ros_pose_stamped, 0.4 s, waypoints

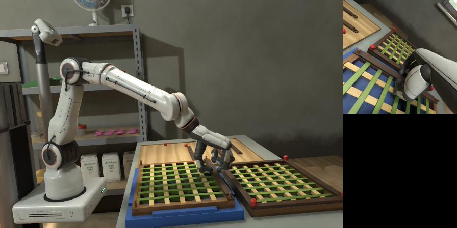R 685 -138 815, 2 1 -100, 99 12 2, 6, tips 25 47 154, 25 84 158, 9 64 89, -14 61 79, -31 59 72. Base. Camera 593 -1077 1171, -6 99 -14, 100 5 -6
pose: {position: {x: 0.6850, y: -0.1384, z: 0.8153}, orientation: {x: 0.664, y: 0.747, z: 0.011, w: 0.006}}
gripper: {position: 0.0060}
thumb: {thumb_x: 0.0246, thumb_y: 0.0468, thumb_z: 0.1545}
index: {index_x: 0.0254, index_y: 0.0840, index_z: 0.1577}
middle: {middle_x: 0.0093, middle_y: 0.0641, middle_z: 0.0889}
ring: {ring_x: -0.0140, ring_y: 0.0613, ring_z: 0.0793}
little: {little_x: -0.0312, little_y: 0.0594, little_z: 0.0718}
base: {forward: 0.0000, left: 0.0000, turn_left: 0.000}

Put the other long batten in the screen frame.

pose: {position: {x: 0.6854, y: -0.1338, z: 0.8313}, orientation: {x: 0.664, y: 0.747, z: 0.011, w: 0.006}}
gripper: {position: 0.0109}
thumb: {thumb_x: 0.0248, thumb_y: 0.0442, thumb_z: 0.1546}
index: {index_x: 0.0244, index_y: 0.0899, index_z: 0.1567}
middle: {middle_x: 0.0093, middle_y: 0.0631, middle_z: 0.0969}
ring: {ring_x: -0.0140, ring_y: 0.0603, ring_z: 0.0813}
little: {little_x: -0.0312, little_y: 0.0584, little_z: 0.0738}
